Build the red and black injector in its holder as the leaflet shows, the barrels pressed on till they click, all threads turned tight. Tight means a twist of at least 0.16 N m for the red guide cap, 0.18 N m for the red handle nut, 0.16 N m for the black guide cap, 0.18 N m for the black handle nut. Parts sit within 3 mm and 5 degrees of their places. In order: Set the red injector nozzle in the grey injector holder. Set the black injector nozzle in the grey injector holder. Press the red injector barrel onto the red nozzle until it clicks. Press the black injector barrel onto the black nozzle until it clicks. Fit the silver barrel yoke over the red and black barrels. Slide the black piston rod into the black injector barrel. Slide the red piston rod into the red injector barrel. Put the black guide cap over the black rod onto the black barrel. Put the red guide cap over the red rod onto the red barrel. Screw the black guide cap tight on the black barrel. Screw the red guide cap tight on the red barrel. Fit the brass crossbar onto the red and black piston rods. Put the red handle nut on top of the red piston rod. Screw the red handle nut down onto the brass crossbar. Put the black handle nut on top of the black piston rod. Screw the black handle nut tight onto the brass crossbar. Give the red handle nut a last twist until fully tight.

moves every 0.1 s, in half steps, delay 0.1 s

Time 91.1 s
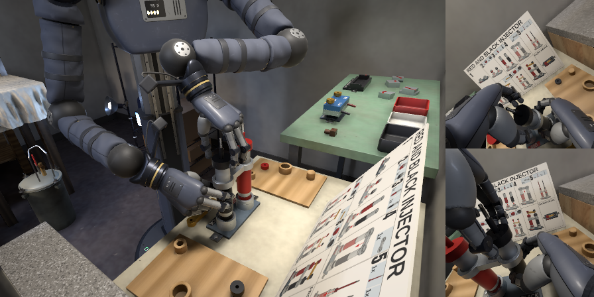C528 R491590368570557543553500415030t516524624i525569625m507569625r490543556l478542551e384556420 L492566369500600501418500558053t515487625i524419626m506420626r490460566l478461560e537524430

hold
hold
Lt500497500i500503500m500503500
Lt500489500i500511500m500505500
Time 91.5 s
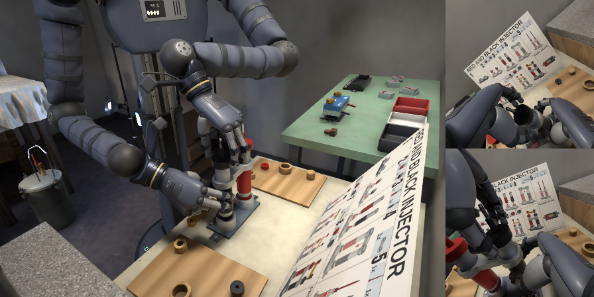C528 R491590368570558543553500415030t516524624i525569625m507569625r490543556l478542551e384557420 L492566369500600500418500558053t515487625i524419626m506420626r490460566l478461560e534529433

Lm500505500
Lt500495500m500505500
Lt501501500i500502499m500506500
Lt501491498i499508498m500504499r500500499l501500499
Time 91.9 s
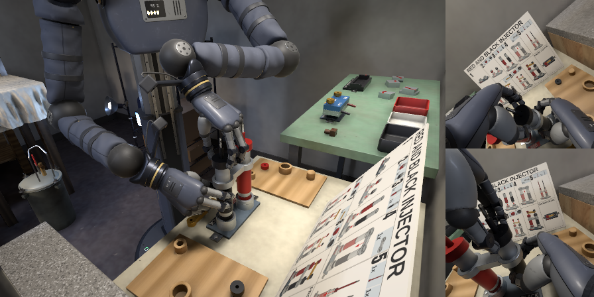C528 R491590368570557543553500415030t516524624i525569625m507569625r490543556l478542551e384557420 L492566369500600500418500558038t514480625i524427626m506425626r490460566l478461560e534529433

Lt502476494i498514497m500509497r500500497l501500497
Lt503464488i498519495m500514494
L500500500t504466488i498520495r500500497l501500497
L500502500t504468489r500500497l501500497
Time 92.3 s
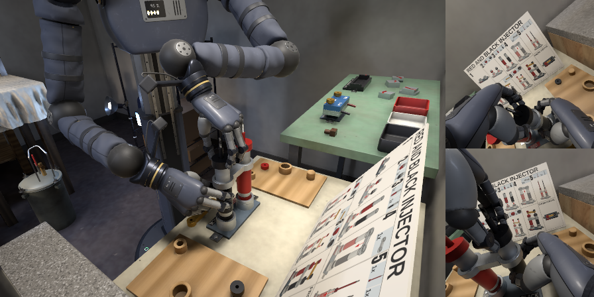C528 R491590368570558543553500415030t516524624i525569625m507569625r490543556l478542551e384557420 L492567369500600500418500558034t514477624i524428626m506428625r490460563l479461557e534529433

L500504500500504500500t503474492i497517496m499511496
L500504500499540502500t503483496i498513497m499507498r500500497l500500498
L502504501500586500500t502485497i498511498m500505499l500500498
L506504502500610500500t502486497m500504499r500499497l500500498e598456545
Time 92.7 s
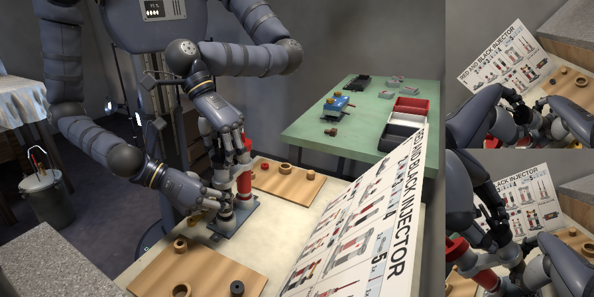C528 R490590368570557543553500415030t516524624i525569625m507569625r490543556l478542551e384556420 L491567369500600500432500574035t515478624i524428626m506428625r490460560l479461554e537529434

L505504503502616501500l500499498
L503504503502616501500t502484497m500505499
L502504501501614502500t502481495i499513497m500507498r500499499l500499499e567434526
L502504501499600502500t502478495i498514497m500508498l500499499e550424505
